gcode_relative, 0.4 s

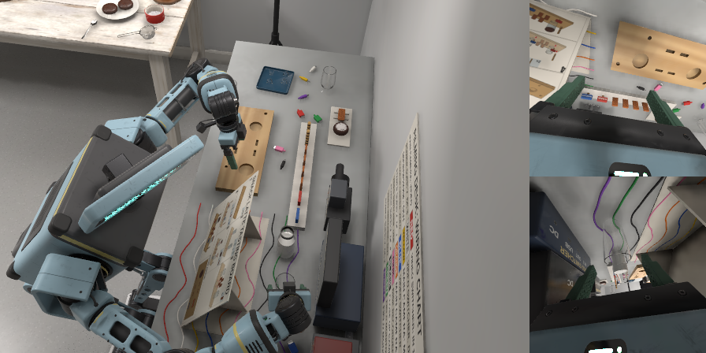R 621 -106 124, -13 65 -75, -98 -18 1, 80. L 405 296 213, 20 1 -98, 0 100 1, 110. Base. Camera 624 -725 1492, -7 59 -80, 99 16 2

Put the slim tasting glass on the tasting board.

T1 G91 G1 X-3.7 Y24.5 Z-27.4 A0.0 B0.0 C0.0 S74.0
